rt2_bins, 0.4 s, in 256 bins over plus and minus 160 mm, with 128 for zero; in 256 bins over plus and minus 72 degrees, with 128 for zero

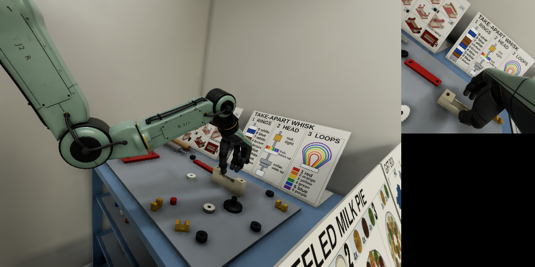R 670 -158 90, 0 0 -100, 100 -4 0, 38, tips 19 27 149, 31 84 150, 9 85 150, -13 48 79. Base. Camera 121 -541 370, 68 69 -25, 73 -68 13

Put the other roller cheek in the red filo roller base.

0 128 128 100 128 128 128 162 128 128 128 128 128 128 128 128 128 128 128 128 128 128 128
